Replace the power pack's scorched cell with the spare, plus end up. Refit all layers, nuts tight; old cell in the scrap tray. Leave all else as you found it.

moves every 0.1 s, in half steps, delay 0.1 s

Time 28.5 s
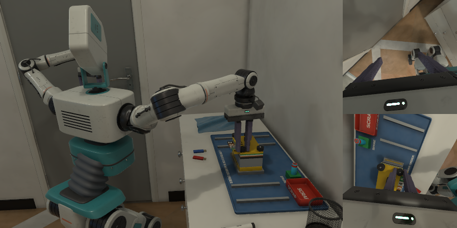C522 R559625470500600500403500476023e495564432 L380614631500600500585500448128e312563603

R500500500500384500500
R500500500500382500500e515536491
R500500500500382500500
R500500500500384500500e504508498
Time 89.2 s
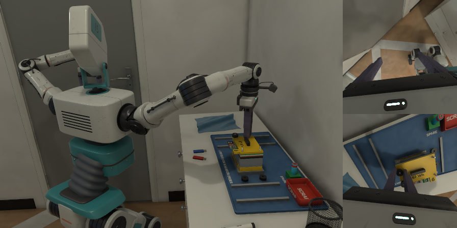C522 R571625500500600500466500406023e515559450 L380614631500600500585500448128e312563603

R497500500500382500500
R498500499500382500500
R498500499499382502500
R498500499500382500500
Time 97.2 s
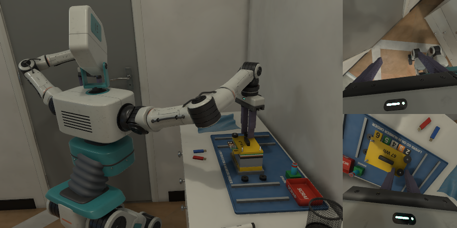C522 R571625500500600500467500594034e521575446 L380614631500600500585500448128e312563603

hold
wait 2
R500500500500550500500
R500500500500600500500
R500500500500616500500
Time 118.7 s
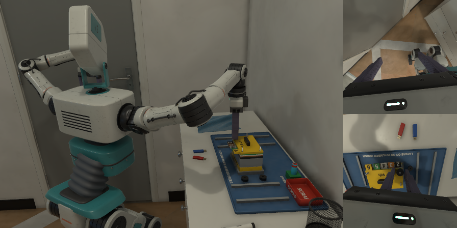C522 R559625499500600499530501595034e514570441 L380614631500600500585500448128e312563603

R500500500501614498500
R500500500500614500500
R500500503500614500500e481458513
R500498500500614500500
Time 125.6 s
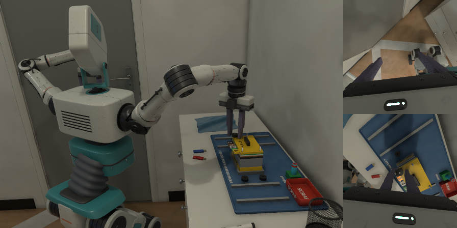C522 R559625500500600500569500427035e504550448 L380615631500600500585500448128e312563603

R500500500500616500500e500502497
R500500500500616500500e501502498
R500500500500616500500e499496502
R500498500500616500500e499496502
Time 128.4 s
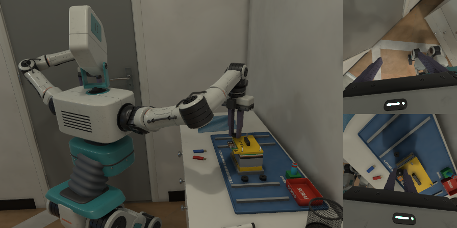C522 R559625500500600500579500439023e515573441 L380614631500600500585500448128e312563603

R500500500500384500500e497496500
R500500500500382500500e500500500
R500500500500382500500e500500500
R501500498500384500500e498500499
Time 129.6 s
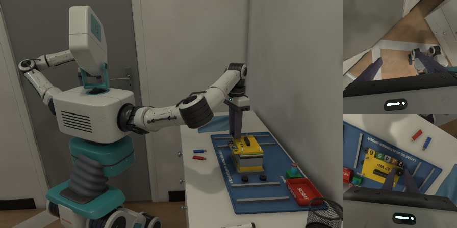C522 R558625500500600500466500594034e515573441 L380615631500600500585500448128e312563603

R500500500500486500500
hold
hold
hold
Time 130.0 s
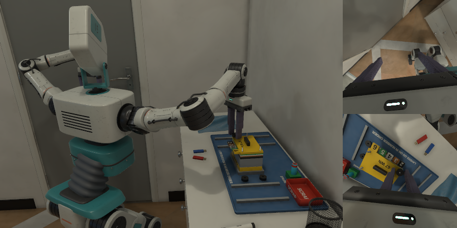C522 R559625500500600500455500589034e515574441 L380614631500600500585500448128e312563603

hold
R500500500500550500500
R500500500500600500500
R500500500500616500500
R500500500500616500500e481460505
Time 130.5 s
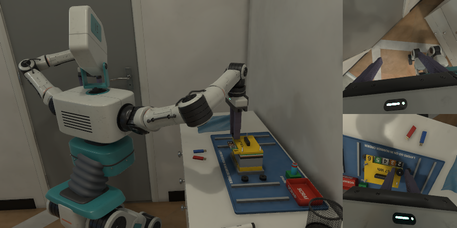C522 R558625500500600500502500600034e514571441 L380614631500600500585500448128e312563603

R500500500500616500500
R500500500501618498500
R500500500501618498500
R500500500502616501500
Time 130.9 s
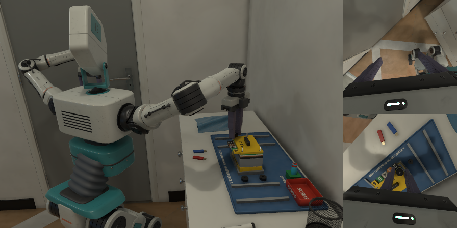C522 R559625500500600500580500561034e510563442 L380614631500600500585500448128e312563603

R500500500502616501500
R500500500500616500500e477452522
R500500500498616499500e481460520
R500500500500616500500e488478511
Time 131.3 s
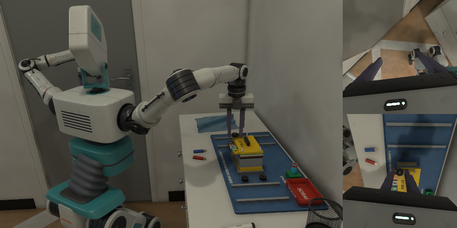C522 R559625500500600500597500476034e506553446 L380614631500600500585500448128e312563603

R500500500501616498500e495494503
R500498500500616500500e500504497
R500498500500616500500e501502498
R502500501500618500500e500498500
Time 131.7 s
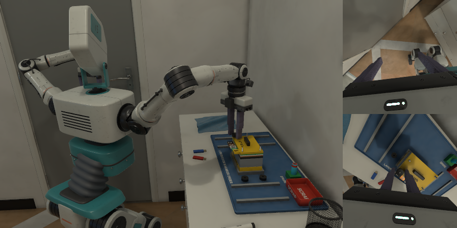C522 R558625500500600500542500409034e505551448 L380614631500600500585500448128e312563603

R500502500500618500500e499496502
R500500500500616500500e499498502
R500500500500616500500e501504498
R500500500500616500500e499500502
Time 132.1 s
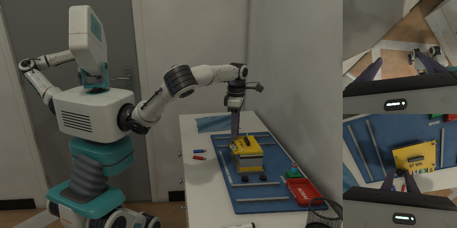C522 R559625500500600500455500411034e504550448 L380615631500600500585500448128e312563603

R500500500500616500500e499496502
R500500500499614502500e504504498
R500500500500596500500e508512494
R500500500500574500484e501504498
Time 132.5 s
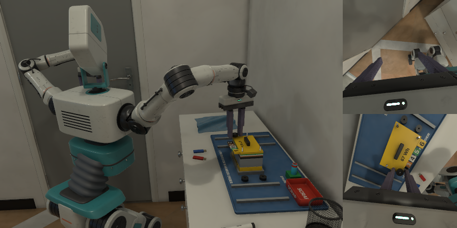C522 R559625500500600500403500477034e505551448 L380614631500600500585500448128e312563603

R500500500500542500500
hold
hold
hold
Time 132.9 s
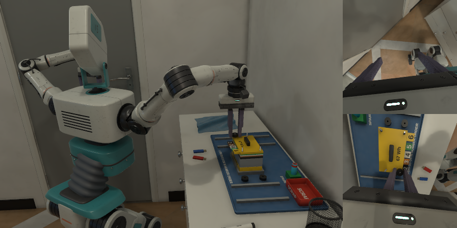C522 R559625500500600500400500503025e504551448 L380614631500600500585500448128e312563603

hold
R500500500500492500492
R500500500500450500500
R500500500500406500500
R500500500500388500500
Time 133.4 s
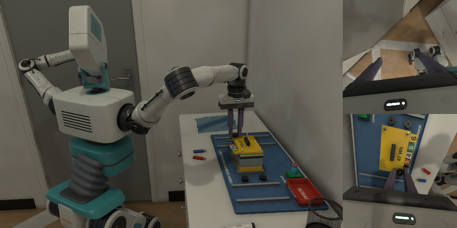C522 R559625500500600500401500486024e505553447 L380614631500600500585500448128e312563603

R501500498500384500500
R501500498500384500500
R501500498500384500500
R500500500500382500500
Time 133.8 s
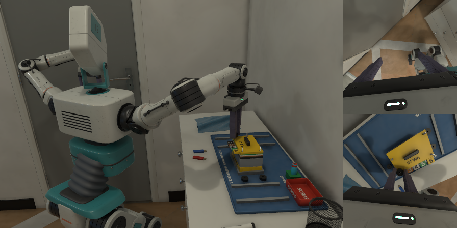C522 R559625500500600500447500415024e510562443 L380614631500600500585500448128e312563603

R500500500500384500500
R500500500500384500500e519540492
R500500500500384500500
R500500500500384500500e504510498
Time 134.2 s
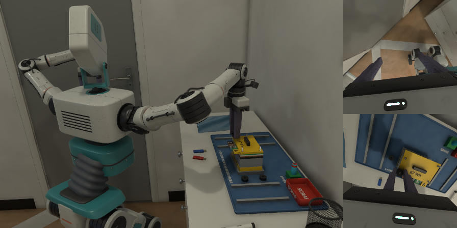C522 R558625500500600500534500406024e514570441 L380614631500600500585500448128e312563603

R500500500500382500500
R500500500500382500500e497496500
R500500500500384500500
R500500500500384500500e497496500
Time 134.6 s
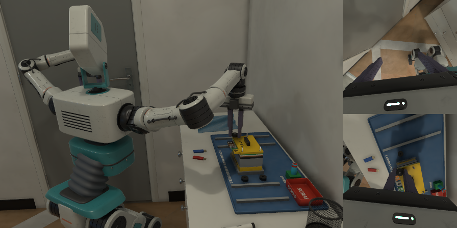C522 R559625500500600500595500468024e515572441 L380614631500600500585500448128e312563603

R500500500500382500500
R500500500500382500500e499496502
R500500500500384500500
R500500500500384500500e499494502
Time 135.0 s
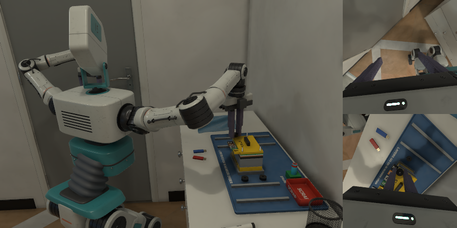C522 R559625500500600500584500554024e515572441 L380614631500600500585500448128e312563603

R500500500500382500500
R500500500500384500500e500500500
R500500500500388500510e500496503
R500500500500404500500
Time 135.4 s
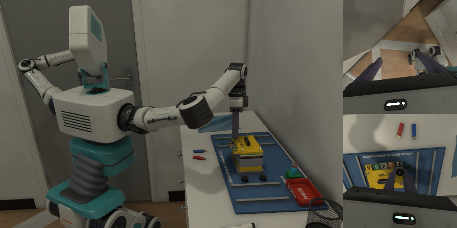C522 R559625500500600500510500599024e515573441 L380614631500600500585500448128e312563603

R500500500500426500500
R500500500500460500500
R500500500500488500500
hold
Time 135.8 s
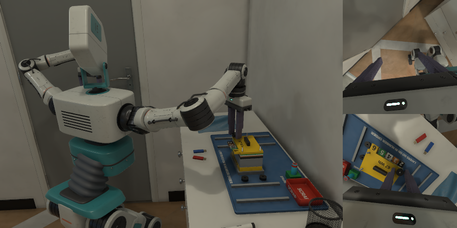C522 R559625500500600500456500590034e516574440 L380614631500600500585500448128e312563603

hold
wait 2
R500500500500548500500
R500500500500596500500
R500498500500610500500
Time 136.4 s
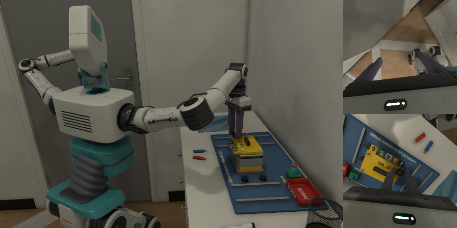C522 R559625500500600500470500595034e515573440 L380614631500600500585500448128e312563603

R500498500500612500500
R500500500500612500500
R500500500500612500500
R500500500500612500500
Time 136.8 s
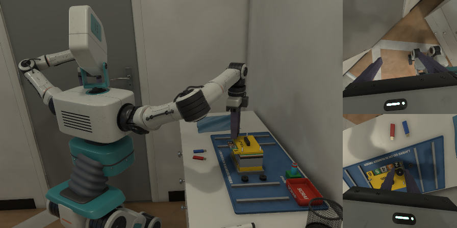C522 R559625500500600500552500585034e512567442 L380614631500600500585500448128e312563603

R500500500500612500500e478458511
R500500500501614498500
R500500500501614498500
R500500500502612501500
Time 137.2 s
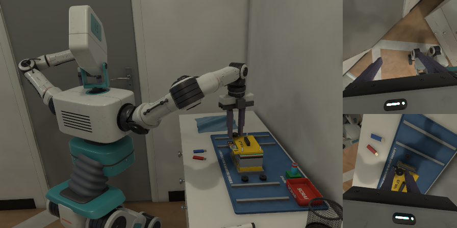C522 R559625500500600500599500515034e508558444 L380614631500600500585500448128e312563603

R500500500500612500500e489474514
R500500500500612500500e492488506
R500500500500612500500e495492503
R500500500500612500500e499498502
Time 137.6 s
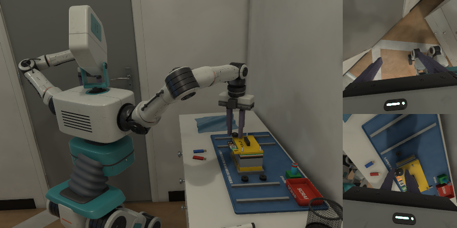C522 R559625500500600500575500434034e505552447 L380615631500600500585500448128e312563603

R500500500500612500500e501506496
R500500500500612500500e501504496
R500500500500612500500e499496502
R500500500498612499500e499498502
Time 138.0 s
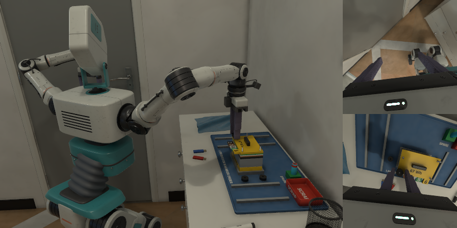C522 R559625500500600500499500400034e505552447 L380614631500600500585500448128e312563603

R500500500498612499500e503506497
R500500500500612500500e501502498
R500500500500612500500e499494504
R500500500500612500500e500498503
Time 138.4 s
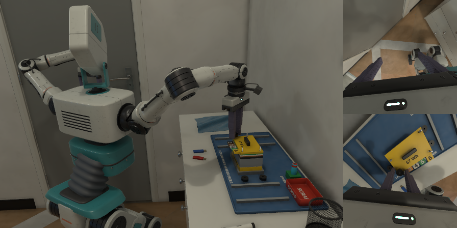C522 R559625500500600500423500436034e505552447 L380614631500600500585500448128e312563603

R499500502500608500500
R500500500500586500500e489476517
R500500500500560500484
R500500500500532500500
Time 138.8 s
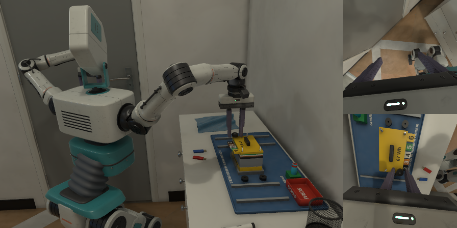C522 R559625500500600500400500508034e503549449 L380614631500600500585500448128e312563603

hold
hold
R500500500500492500500
R500500500500450500494
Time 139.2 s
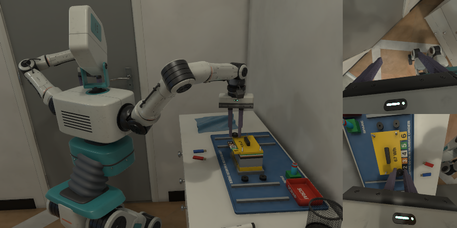C522 R559625500500600500403500522023e503547450 L380614631500600500585500448128e312563603

R500500500502406501500
R500500500502386501500
R500500500500384500500
R500500500500384500500
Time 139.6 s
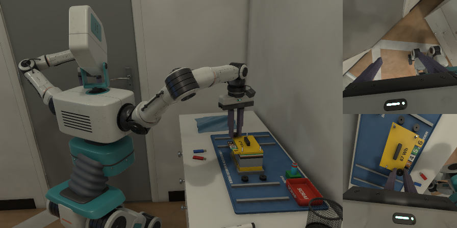C522 R559625500500600500407500463023e506554446 L380614631500600500585500448128e312563603

R500500500500384500500
R500500500500384500500
R500500500500384500500e523546488
R500500500500382500500
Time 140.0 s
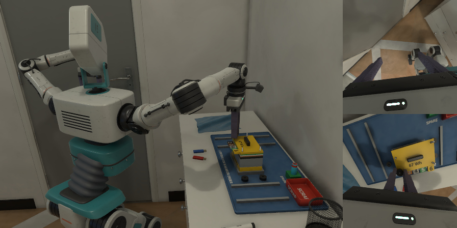C522 R559625500500600500471500404023e510563442 L380614631500600500585500448128e312563603

R500500500500382500500
R500500500500384500500
R500500500500384500500e506512499
R500500500500384500500
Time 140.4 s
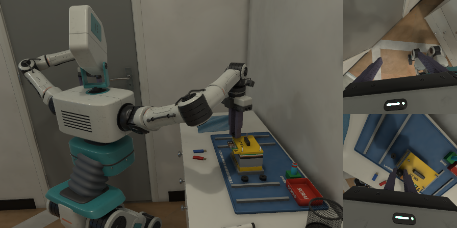C522 R559625500500600500557500418023e514572441 L380614631500600500585500448128e312563603

R500500500500384500500e497496500
R500500500500384500500
R501500498500384500500e497494500
R501500498500382500500
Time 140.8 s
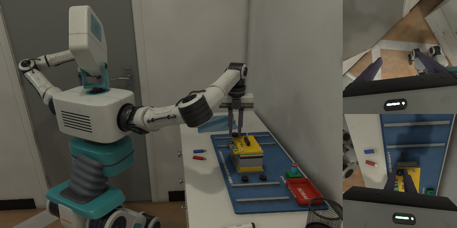C522 R559625500500600500600500492023e515573441 L380615631500600500585500448128e312563603

R501500498500382500500e497496500
R501500498500384500500
R501500498500384500500e499494502
R501500498500382500500
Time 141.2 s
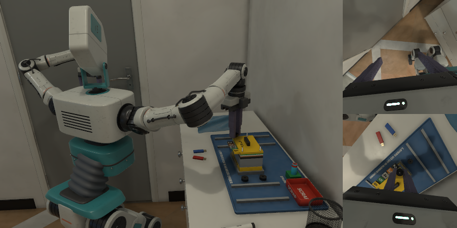C522 R558624500500600500568500573023e515573441 L380615631500600500585500448128e312563603

R501500498500384500500e497498497
R501500498500384500500e500500500
R501500498500388500500
R500496500500410500500
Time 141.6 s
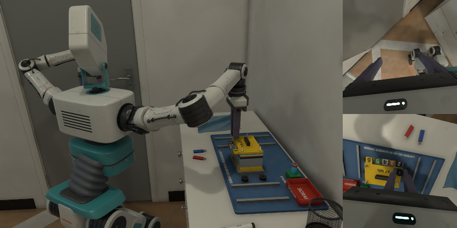C522 R558624500500600500485500599023e515572441 L380614631500600500585500448128e312563603

R500494500500436500500
R500494500500466500500
hold
hold
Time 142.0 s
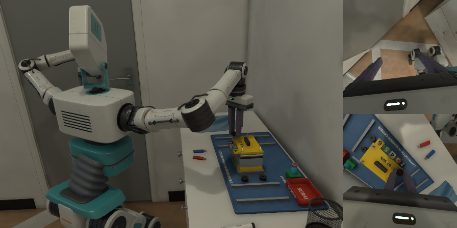C522 R559624500500600500439500579023e516576441 L380614631500600500585500448128e312563603

R500500500500500500500
hold
R500492500500512500500
R500478500500532500500e489470504
R495466506500558500500e481446510
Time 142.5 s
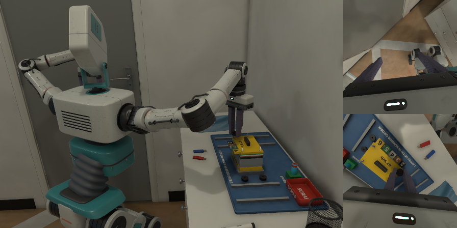C522 R559623500500600500441500581023e516575441 L380614631500600500585500448128e312563603

R488460521500586500500e489454514
R479472535501602498500e496466517
R469492547500606500500e494462521
R468514549502608501500e488456521
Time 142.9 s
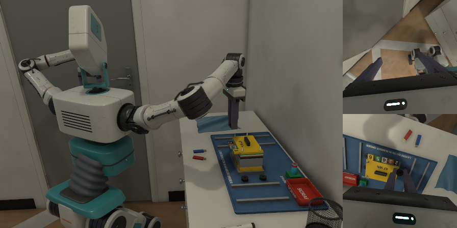C522 R556616504500600500498500600023e514565444 L380614631500600500585500448128e312563603

R477534538503610500500
R487552523503612500500
R494568511502612501500
R497576503500610500500e488470518
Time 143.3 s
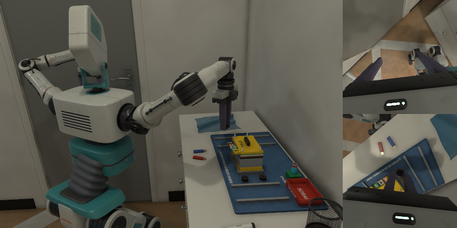C522 R551623512500600500573500568023e511556448 L380614631500600500585500448128e312563603

R500578500501610498500e489468522
R500574500501606498500e495474525
R500566500501594498500e503478528
R501548498500566500500e505486522
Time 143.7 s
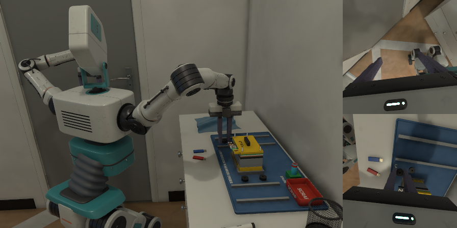C522 R550640513500600500600500491023e510550454 L380614631500600500585500448128e312563603

R500528500500530500500
R500516500
R500512500
R500510500500500500511
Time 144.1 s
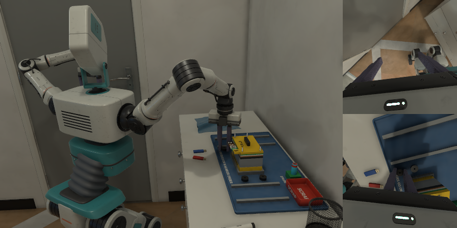C522 R550647512500600500592500462023e511549457 L380614631500600500585500448128e312563603

hold
hold
hold
hold
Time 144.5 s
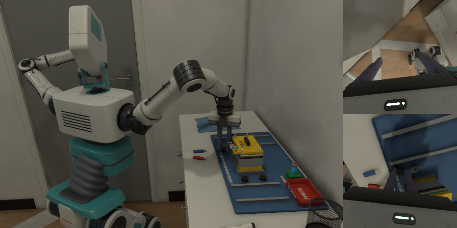C522 R550649512500600500592500462025e511549457 L380614631500600500585500448128e312563603

hold
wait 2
R500476500500536500500e489496494
R500448500500574500500e484498485
R502432501501596498500e486506476
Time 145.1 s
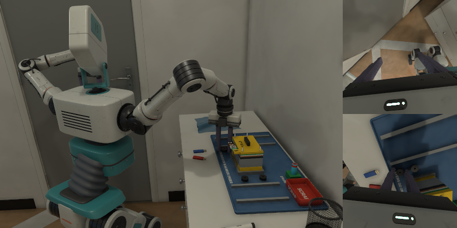C522 R550647512500600500588500452034e511549457 L380614631500600500585500448128e312563603

R502428501500608500500e491512477
R500428500499612502500e494510482
R501428498500612500500e492500491
R505434494500612500500e494500492
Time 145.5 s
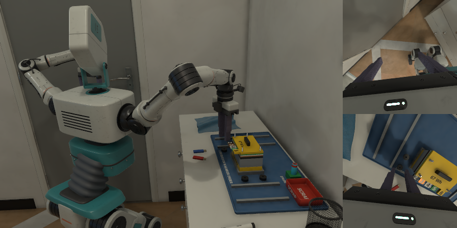C522 R550631513500600500527500404034e508550452 L380614631500600500585500448128e312563603

R510444488500612500540e495502496
R519460480499612502540e498502496
R530476470499612502540e501504496
R540494458500612500540e499506494
